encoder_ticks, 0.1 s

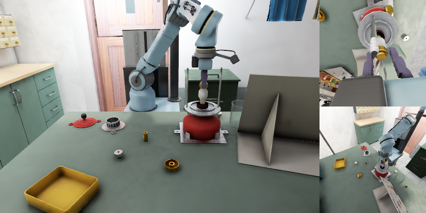R joints -67 33 -56 84 1 92 76, 497 283 201, 0 1 -100, -100 6 0, 36. Torso joints 391. Base. Camera 1184 180 405, -92 -7 -39, -6 100 -3
1281,2422,1415,3008,2056,3093,2914,36,391,0,0,2048

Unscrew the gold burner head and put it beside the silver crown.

1235,2455,1312,3024,2100,3126,3173,36,391,0,0,2048
